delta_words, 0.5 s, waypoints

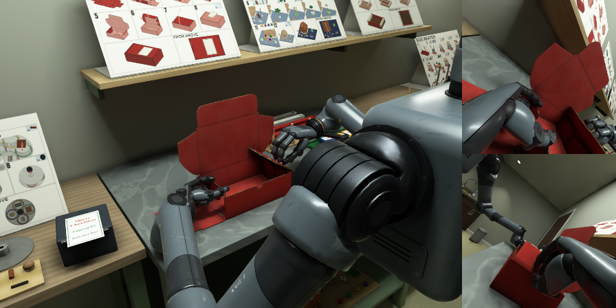R 131 474 956, -57 75 -34, -65 -67 -37, 11, tips 18 37 120, 25 64 123, 6 65 122, -13 40 65. L -65 495 845, 83 7 55, 55 -3 -83, 34, tips 26 -12 124, 27 -82 125, 6 -44 73, -13 -40 65. Base. Camera 555, -2 42 91, 100 5 0

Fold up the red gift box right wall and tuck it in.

R left 26 down 14 near 17 tipaway 7 ccw 3 tipright 12 open 24t499485504i501509502m500507503r500500502 L down 4 tipnear 2 tipright 1 open 2t491502500i499500500m500500500r500500500
